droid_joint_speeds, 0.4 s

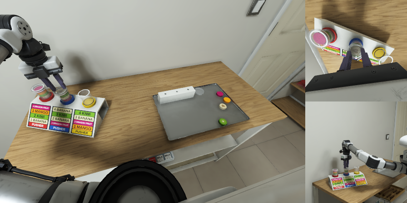R joints -73 104 77 84 77 103 156, 722 268 160, 0 0 -100, 16 -99 0, 28. Torso joints 567. Base. Head -15 49. Camera 245 -20 505, 63 -17 -75, -26 -97 0

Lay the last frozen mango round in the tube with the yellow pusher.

[0.02, 0.03, -0.02, -0.03, -0.03, 0.03, 0.00, 0.75, 0.001, 0.000, 0.000, 0.000, 0.00, 0.00]
